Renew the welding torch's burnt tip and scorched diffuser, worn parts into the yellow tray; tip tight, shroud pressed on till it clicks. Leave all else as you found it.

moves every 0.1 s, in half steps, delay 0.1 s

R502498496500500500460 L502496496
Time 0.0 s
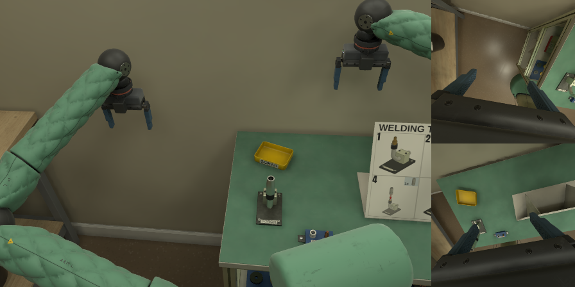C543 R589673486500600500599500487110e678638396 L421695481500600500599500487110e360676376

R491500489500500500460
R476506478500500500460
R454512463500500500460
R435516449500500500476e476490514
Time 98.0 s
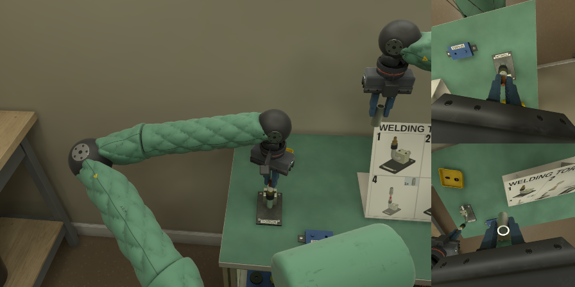C543 R595673454500600500599500487024e694639378 L524720439500600500428500569011e401689438

L501498497500614500500
L502498499500588500500e506530513
L501500497500544500500
L501500497500514500500
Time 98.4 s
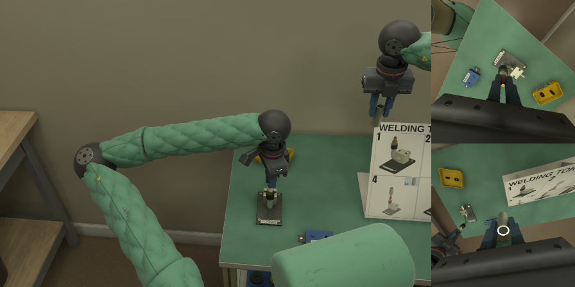C543 R595673454500600500599500487024e694639378 L524720439500600500480500598011e402693440

hold
hold
L501500497500500500521
hold
hold
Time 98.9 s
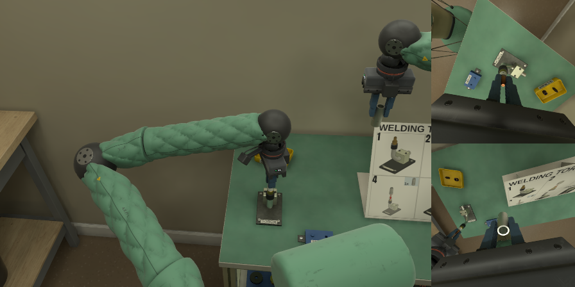C543 R595673454500600500599500487024e694639378 L524720439500600500481500598011e402693440

hold
L501484497
L501464497
L496446491500498500540
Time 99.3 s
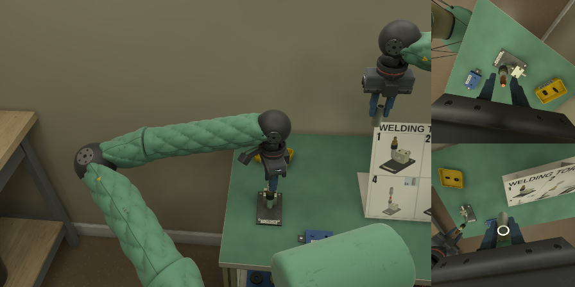C543 R595673454500600500599500487024e694639378 L524719439500600500481500598032e403692440

L486438478500498500540e495474489
R489500495 L473436460500500500540e483470478
R467506490 L459434438500500500538e470474469
R440514485 L447436424e462476461
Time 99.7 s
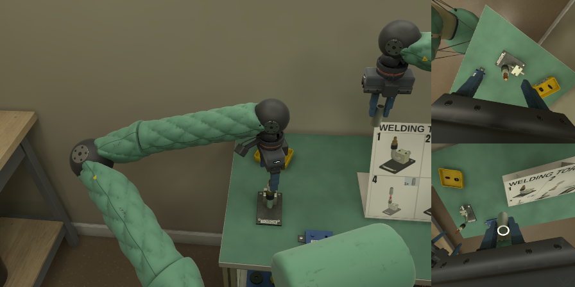C543 R593673454500600500599500486024e692638379 L520706433500600500481500598103e399685435

R416522479 L443442421e459476456
R402528476 L441446419e457480454
R398530476 L443446418e459482453
R398532476 L445448417498498501500e458484451
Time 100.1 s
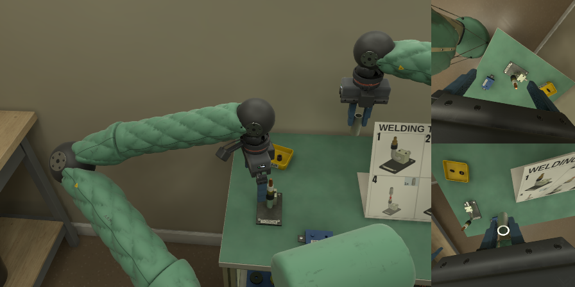C543 R575679450500600500599500486024e682633387 L508694417500600501481499598110e389679425

R398532476 L445448414e457486449
R400530475 L445450414e459488448
R400534475 L445450414e460490447
R402534476 L446450418e463492448
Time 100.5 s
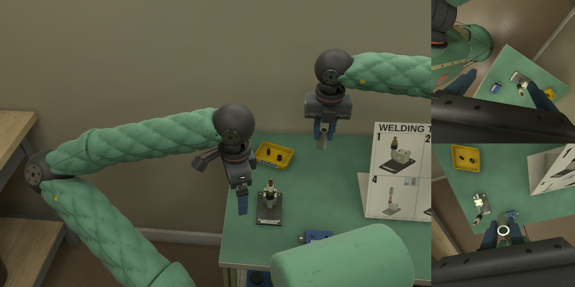C543 R553686446501600500599499486024e667628395 L496684399500600501480499598110e381675413

R402540476 L448450417e462494446
R408542477 L456460431
R414550478e420498546 L469468449
R434548484e435500536 L485480469
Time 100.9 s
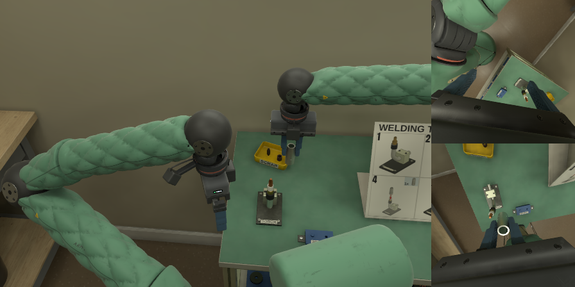C543 R532696441500600500599499487024e650626404 L485675384500600501480499598110e374673403

R463542488e459506529 L496490486
R488526493
R498510497
hold
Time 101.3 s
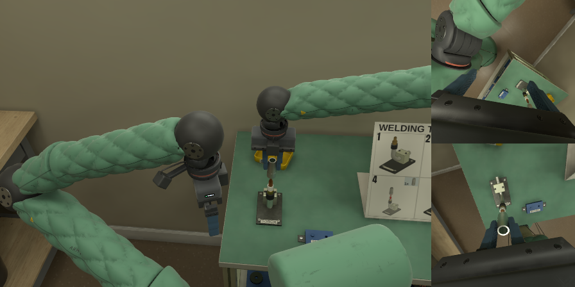C543 R524704439500600500599500486024e645626407 L483674382500600500480500598110e374672402

hold
hold
hold
R503498498
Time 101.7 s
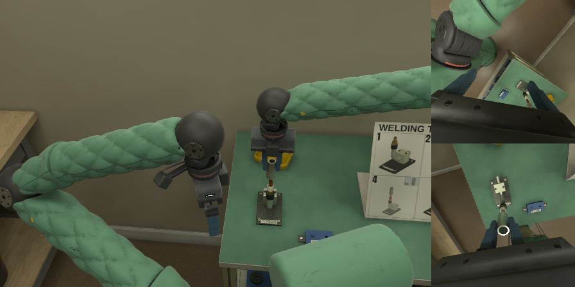C543 R524704439500600500599500487024e644626407 L483674381500600500480500598110e374672402

L505498497
hold
L505496497
hold
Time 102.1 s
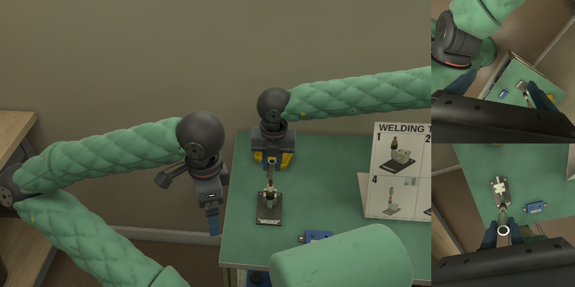C543 R524704439500600500599500487024e645626407 L484674381500600500480500598110e374672402

hold
R502516499
R502536499
R503544498e492518520
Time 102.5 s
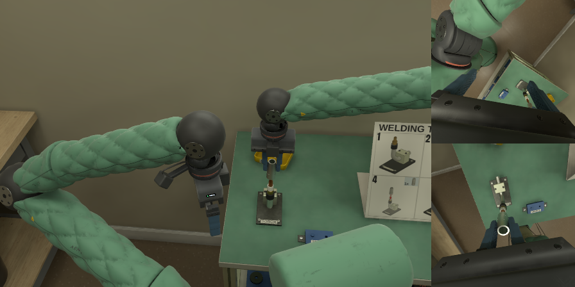C543 R524707439500600500599500487024e644628409 L484674381500600500480500598110e374672402

R502538496e489514517
R502526496 L502498496
R501518497
hold
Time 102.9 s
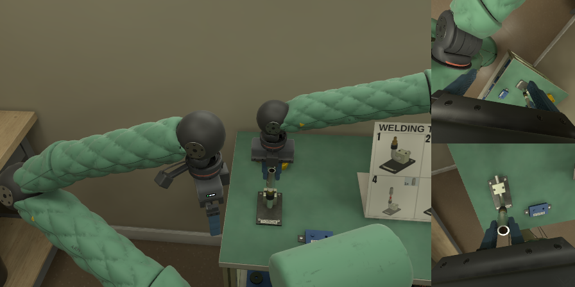C543 R524714439500600500599500486024e644629411 L484674381500600500480500598110e374672402

hold
R502496496
hold
hold
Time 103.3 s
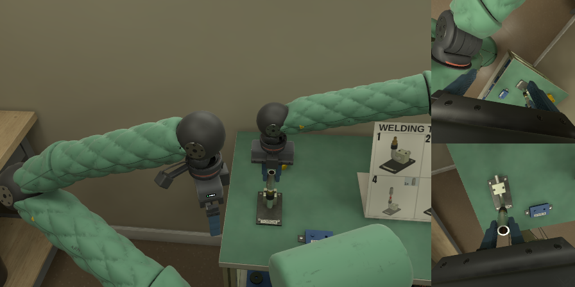C543 R524715439500600500599500487024e644629411 L484674381500600500480500598110e374672402

hold
R502514499
R502532499
R502534499e489514517
R501524497
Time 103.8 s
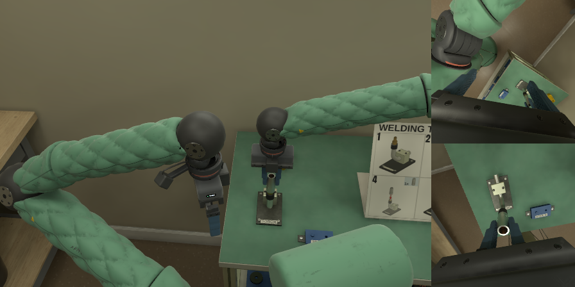C543 R524720439500600500599500487024e643631412 L484674381500600500480500598110e374672402

R502518496
R503520498
R503522498
hold
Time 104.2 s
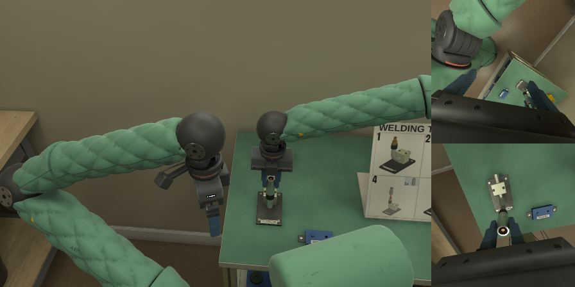C543 R524722439500600500599500486025e643631413 L484674381500600500480500598110e374672402

R503508498
R503498498
R503492498
R503486498
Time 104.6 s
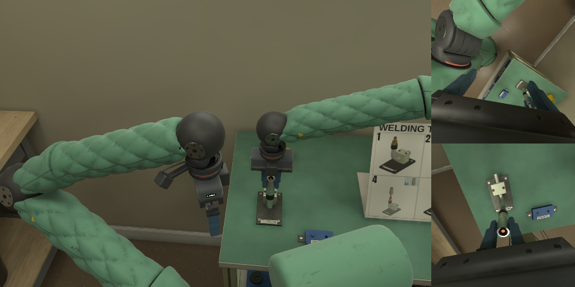C543 R524722439500600500599500486024e643632413 L484674382500600500480500598110e374672402

hold
hold
R503486498500500500520
hold
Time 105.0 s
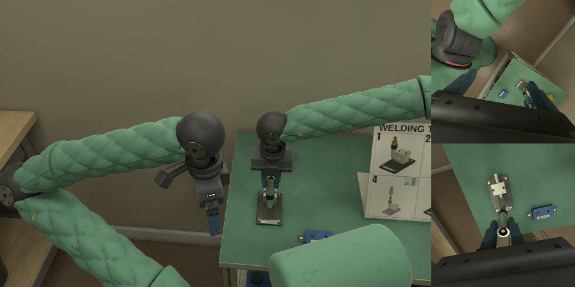C543 R524722439500600500599500486033e643632413 L484674382500600500480500598110e374672402

hold
hold
R500488500
R500468500e497492495
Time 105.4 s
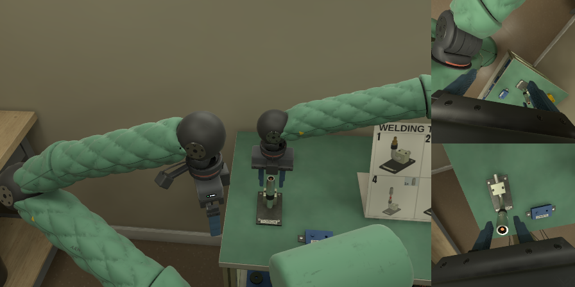C543 R524720439500600499599500486044e643631413 L484674381500600500480500598110e374672402

R501442497500500500540e500484486
R501420494502500499540e502482482
R502406489502500499540e503480479
R501404483500500500540e502476477
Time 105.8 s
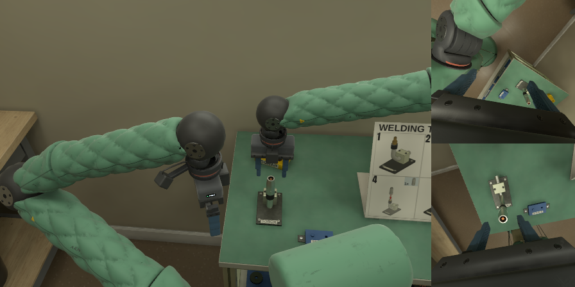C543 R524705439500600500599500486081e644626407 L484674381500600500480500598110e374672402

R499418481500500500529e498480479
R499440484e497486488
R501464487e497494495
hold
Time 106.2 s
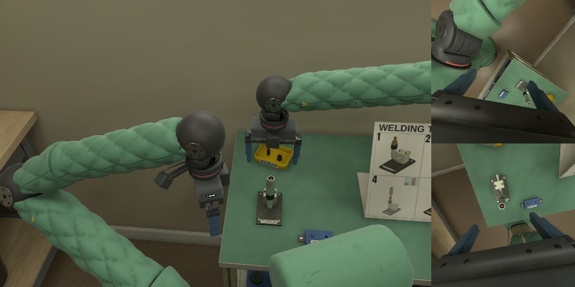C543 R524692435500600500599500486110e645622403 L484674381500600500480500598110e374672402

hold
R502498499
hold
hold
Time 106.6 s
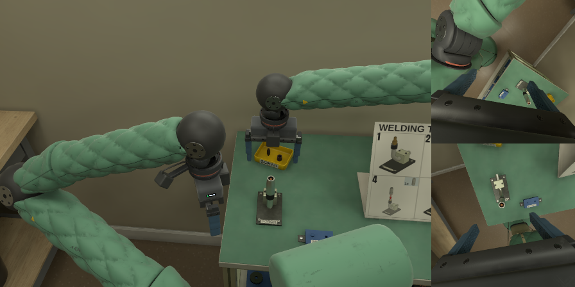C543 R524692436500600500599500486110e645622402 L484674382500600500480500598110e374672402

hold
hold
hold
hold
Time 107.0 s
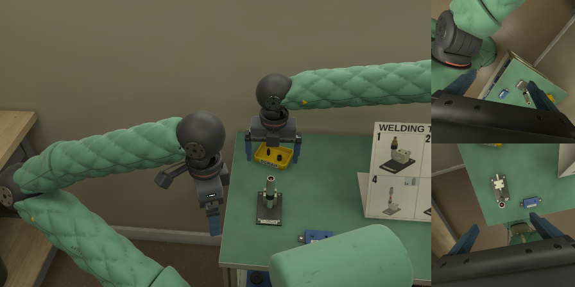C543 R524692435501600500599499486110e645622402 L484674381500600500480500598110e374672402

hold
hold
hold
hold
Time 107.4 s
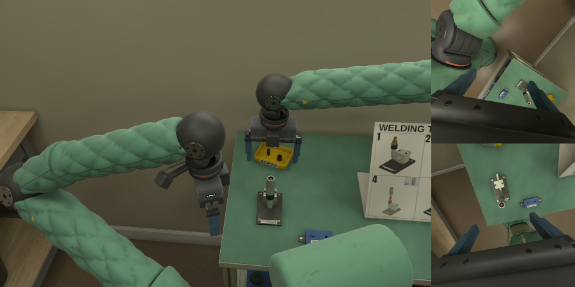C543 R524692435501600500599499486110e645622402 L484674381500600500480500598110e374672402

done
